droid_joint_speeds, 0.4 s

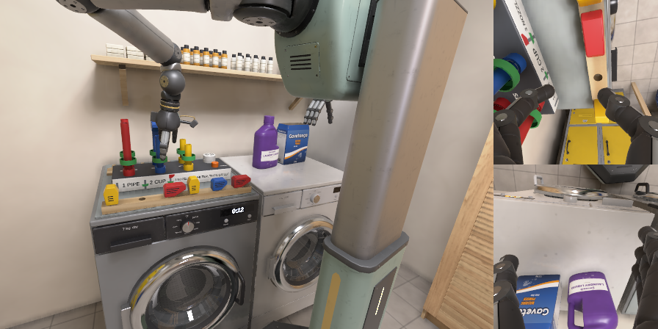R joints -23 110 19 143 -72 7 61, 324 -351 303, 0 0 -100, 0 100 0, 126, tips 0 -75 145, 23 74 147, 0 74 147, -23 74 147. L joints 91 56 -110 118 -74 -19 126, 467 300 190, 16 10 -98, -90 42 -10, 47, tips 0 34 145, 23 -102 129, 0 -31 147, -23 -100 132. Torso joints 924. Base. Camera -321 548 409, 75 -58 -30, -59 -80 6

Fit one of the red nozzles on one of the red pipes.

[-0.01, -0.01, -0.01, 0.01, 0.00, -0.02, 0.01, 0.00, 0.000, 0.000, 0.000, 0.000, 0.000, 0.000, 0.000, 0.000, 0.000, 0.000, 0.000, 0.000, -0.38, -0.36, -0.14, -0.45, 0.12, -0.06, 0.53, 0.62, 0.000, 0.000, 0.000, 0.000, 0.000, 0.000, 0.000, 0.000, 0.000, 0.000, -0.003, -0.003, 0.005, 0.000, 0.000, 0.000]
